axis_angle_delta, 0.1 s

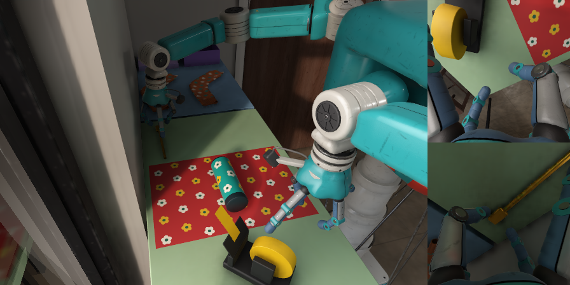R 600 -328 33, 6 1 -100, 100 1 6, 35, tips 0 -24 123, 96 0 109, 0 24 123, -94 0 111. L 372 175 124, 0 -1 -100, 21 -98 1, 41, tips 0 27 123, 96 0 108, 0 -27 123, -96 0 108. Camera 628 428 528, -21 -76 -62, -96 27 1

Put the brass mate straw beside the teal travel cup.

right position: 0.4 -0.1 -1.7; rotation: 0.05 -0.15 0.99 0.3; gripper: 3.6; thumb: 0.0 0.0 0.0; index: 0.0 0.0 0.0; middle: 0.0 0.1 0.0; ring: -0.2 0.0 -0.2
left position: 0.0 0.0 0.0; gripper: 4.1; thumb: 0.0 0.0 0.0; index: 0.0 0.0 0.0; middle: 0.0 -0.1 -0.1; ring: 0.0 0.0 0.0
